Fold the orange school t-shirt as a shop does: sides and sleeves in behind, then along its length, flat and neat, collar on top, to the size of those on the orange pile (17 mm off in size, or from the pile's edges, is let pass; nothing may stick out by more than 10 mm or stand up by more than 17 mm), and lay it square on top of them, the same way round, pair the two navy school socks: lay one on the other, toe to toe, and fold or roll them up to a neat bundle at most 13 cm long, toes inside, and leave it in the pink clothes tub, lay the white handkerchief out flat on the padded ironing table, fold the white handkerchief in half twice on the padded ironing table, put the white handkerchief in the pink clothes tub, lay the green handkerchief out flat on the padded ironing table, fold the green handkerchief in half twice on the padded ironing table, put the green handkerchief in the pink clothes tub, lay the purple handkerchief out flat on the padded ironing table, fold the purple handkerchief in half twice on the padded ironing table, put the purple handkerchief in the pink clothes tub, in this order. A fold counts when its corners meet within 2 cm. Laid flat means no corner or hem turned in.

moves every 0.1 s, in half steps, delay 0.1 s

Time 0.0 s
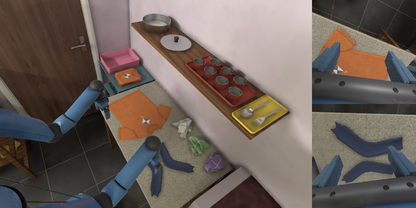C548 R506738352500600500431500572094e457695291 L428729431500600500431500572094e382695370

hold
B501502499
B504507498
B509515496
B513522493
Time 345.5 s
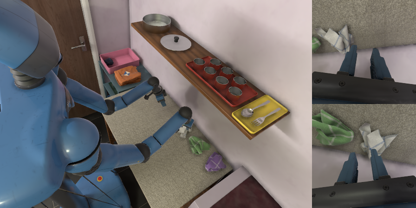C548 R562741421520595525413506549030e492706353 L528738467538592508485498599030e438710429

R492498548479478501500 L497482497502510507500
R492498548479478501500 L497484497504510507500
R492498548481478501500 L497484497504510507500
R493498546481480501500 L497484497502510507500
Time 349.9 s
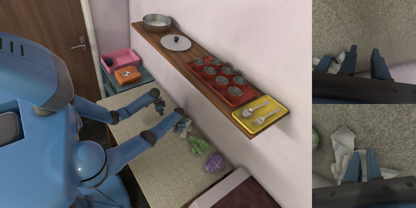C548 R562782439519598504404518520011e500710376 L527764466531595507499493600030e442739430

R507500498501500496497
R507502498501500496500
R504500499501500496495
R504500499501500496500
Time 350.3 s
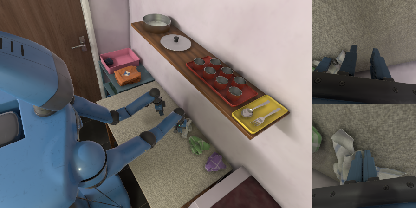C548 R563782438522598505404520520004e500712375 L527764466531595507499493600030e442739430

R502506499501500496500
R500508498
hold
hold
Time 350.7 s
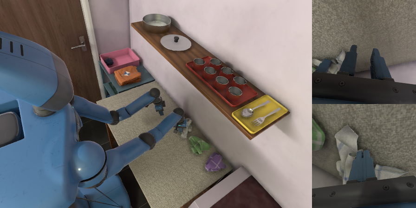C548 R564781438524597506405523521002e499714374 L527764466531595507499493600030e442739430

R495500495
R493490488501498502500
R491482485
R491476487502498500500
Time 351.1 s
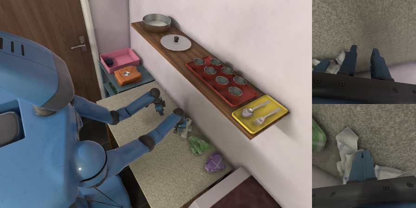C548 R563780437523597506404522520002e498717373 L527765467530595507499493600030e442739430

R491474487502496500500
R491476487
R493478488
R495478488502498500500
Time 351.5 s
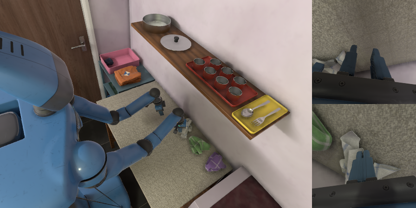C548 R561774434523597508404521518002e495724369 L527764466531595507499493600030e442739430

R496488493
R499496498
hold
hold
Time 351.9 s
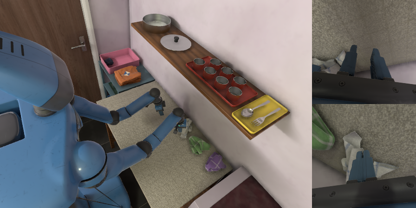C548 R561772433523597509404521518002e495725368 L527764466531595507499493600030e442739430

R501488486499494498500 L505502495500502502500
R503476472499488496500 L511502488499502504500
R504472468500486494500 L512502485499502506500
R504470468500484494500 L512504486
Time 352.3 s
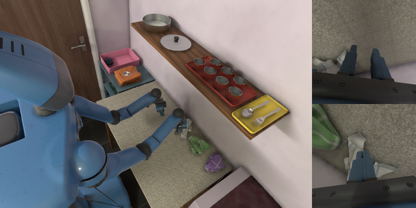C548 R561769429525596510404523512002e494728365 L529765465529596506500494600030e444738430

R504472468500484494500 L511504488499500504500
R503474470500486494500 L511502488499502506500
R503472470500486494500 L512502486
R503472470500486494500 L512504486499502504500
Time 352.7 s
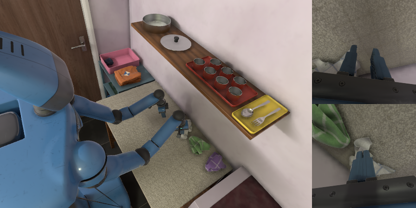C548 R562762422528595513404528501002e493732361 L531766462525597505502495600030e447735430

R503472470500486494500 L512504486499500504500
R504472468500486494500 L511502488499500504500
R503472470501486494500 L511504488499502506500
R503474472501486494500 L511502488
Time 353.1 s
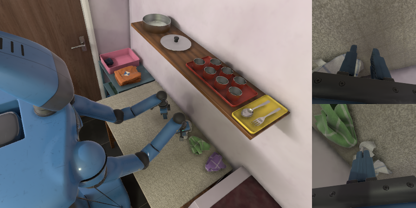C548 R563755414532593518407534489002e492736355 L534767459521598503503496600030e451732429

R502486482 L508500492500502502500
hold
R500498500498500500500
L498500501
